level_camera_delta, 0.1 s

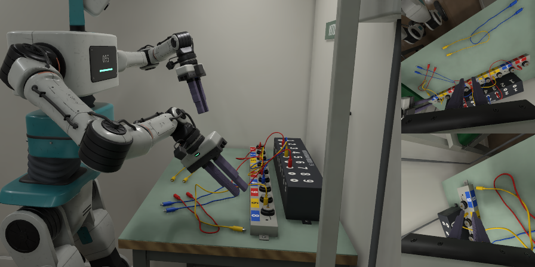R 107 377 966, 70 71 -3, -62 63 46, 22. L 9 222 1349, 30 94 -15, 46 0 89, 22. Base. Camera 1251, 0 22 97, 100 -1 0

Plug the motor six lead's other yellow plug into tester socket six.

R482498490467473503500 B500500500
